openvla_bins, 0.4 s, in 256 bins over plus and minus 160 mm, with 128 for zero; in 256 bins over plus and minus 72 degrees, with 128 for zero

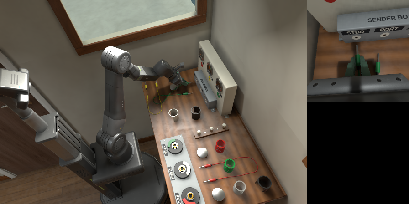R 203 -123 1355, 68 34 65, 21 76 -62, 12. Camera 1940, -16 -60 -79

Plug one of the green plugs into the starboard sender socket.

145 123 127 128 128 128 0
